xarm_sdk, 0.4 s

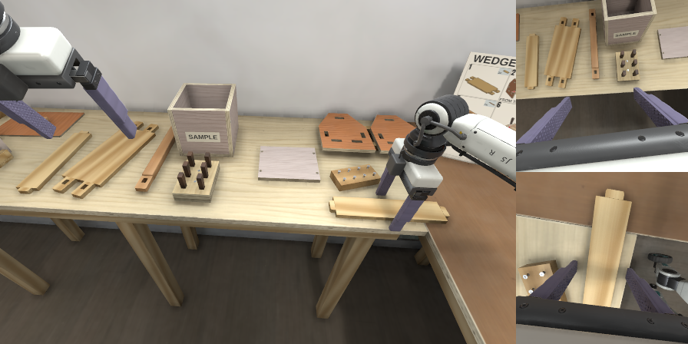R 540 -324 13, 0 0 -100, -100 7 0, 100. L 502 284 267, 39 0 -92, 0 -100 0, 128. Base. Head 0 43. Camera 153 0 496, 73 0 -68, 0 -100 0
right.set_servo_cartesian([540.5, -323.5, 13.5, -180.0, -0.2, -93.8])
right.set_gripper_position(663)
left.set_servo_cartesian([502.4, 284.0, 267.5, -180.0, -22.8, 0.1])
left.set_gripper_position(850)
base.move(0.0, 0.0, 0.0)
head.move(0.0, 43.0)

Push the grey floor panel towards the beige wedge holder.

right.set_servo_cartesian([537.3, -332.4, 51.9, -180.1, -0.2, -91.8])
left.set_servo_cartesian([502.3, 283.8, 267.2, -180.0, -22.8, 0.1])
head.move(0.2, 43.0)
